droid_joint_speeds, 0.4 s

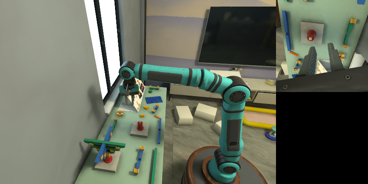R joints -7 9 79 -1 92 71, 742 77 1064, 1 -2 -100, 90 44 0, 25. Camera 467 758 1639, 25 -79 -56, -95 -30 -2

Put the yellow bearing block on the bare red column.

[0.12, 0.10, -0.13, 0.00, 0.02, 0.64, 0.77]
